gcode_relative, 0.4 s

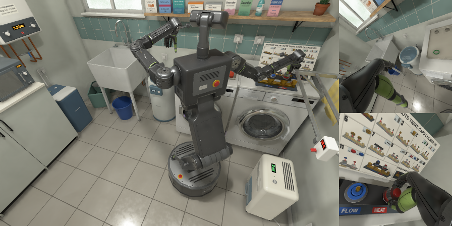R 35 -850 970, 0 2 -100, 41 -91 -2, 34, tips 15 21 124, 23 69 125, 6 69 125, -10 40 64, -21 39 58. L 463 -17 1202, 0 0 -100, -100 0 0, 96, tips 15 12 123, 21 -106 124, 4 -106 125, -13 -107 122, -28 -104 102. Base. Camera -701 470 1700, 69 -25 -68, -39 -92 -5

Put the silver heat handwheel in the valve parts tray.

T1 G91 G1 X-0.2 Y-0.3 Z1.2 A0.0 B0.0 C0.0 S18.7
T1 M100 (thumb) 0.7 4.1 -2.1
T1 M100 (index) -0.5 -4.8 -1.8
T1 M100 (middle) 0.3 -5.3 -1.6
T1 M100 (ring) 0.2 -0.3 -4.5
T1 M100 (little) 0.7 0.6 -2.7
T2 G91 G1 X0.1 Y0.0 Z0.0
